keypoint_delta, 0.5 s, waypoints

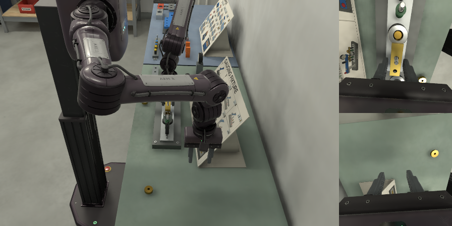R 116 712 630, 0 100 0, -100 0 2, 50. L 15 798 1034, 0 100 0, -100 0 2, 34. Base. Camera 1754, 2 64 77, 100 -3 0

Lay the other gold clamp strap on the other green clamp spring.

R500500500 L519389521497500487506500511 B500500500
